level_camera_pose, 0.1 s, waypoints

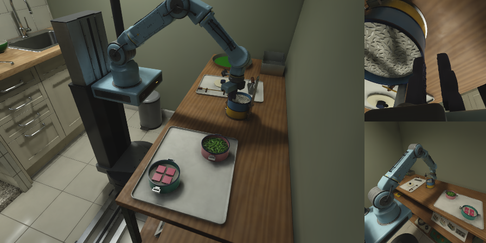R 245 528 877, 1 100 1, -78 1 -62, 14. Camera 659, 0 61 79, 100 0 0
R561632469501600501422501438014

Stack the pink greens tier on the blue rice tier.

R552627457501600501411501454014
